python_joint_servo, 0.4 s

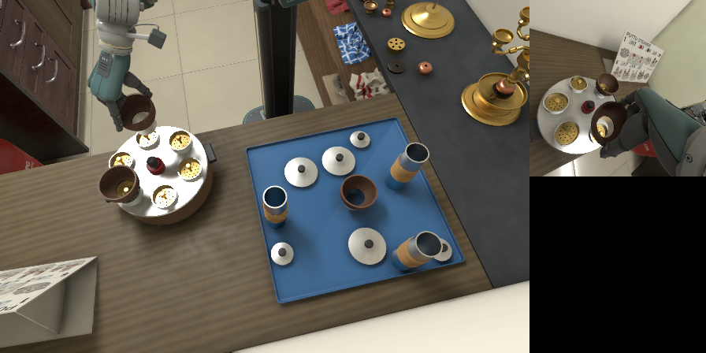R joints 124 117 -94 128 -119 101 -126, 293 -514 238, 0 1 -100, 59 -80 -1, 63, tips 15 -8 124, 16 95 127, 7 45 62, -10 42 56, -22 42 51. Torso joints 651. Base. Camera 825 -373 811, -41 12 -90, 37 93 -5
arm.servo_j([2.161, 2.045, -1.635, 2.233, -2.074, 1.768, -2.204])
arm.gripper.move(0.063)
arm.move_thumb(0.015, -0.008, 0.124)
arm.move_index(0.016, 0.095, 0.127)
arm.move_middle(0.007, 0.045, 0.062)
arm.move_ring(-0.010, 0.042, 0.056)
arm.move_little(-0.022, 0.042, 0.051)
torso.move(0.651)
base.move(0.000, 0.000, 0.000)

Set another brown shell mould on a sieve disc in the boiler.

arm.servo_j([2.133, 2.185, -1.712, 2.251, -2.148, 1.640, -2.270])
arm.gripper.move(0.048)
arm.move_thumb(0.016, 0.023, 0.127)
arm.move_index(0.016, 0.075, 0.129)
arm.move_middle(0.007, 0.045, 0.063)
arm.move_ring(-0.011, 0.042, 0.056)
torso.move(0.652)
base.move(0.000, 0.000, 0.001)
